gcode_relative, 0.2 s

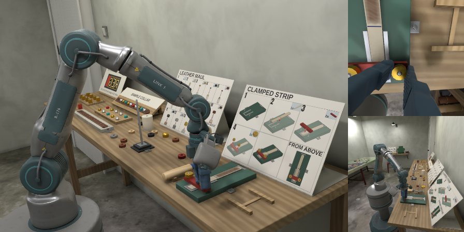R 370 -371 869, -5 -8 -100, -48 -87 10, 25. Camera -395 -1073 1434, 65 69 -30, 71 -70 -9

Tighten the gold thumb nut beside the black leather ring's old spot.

G91 G1 X-0.3 Y-2.1 Z0.0 A0.0 B0.0 C1.9 S36.3
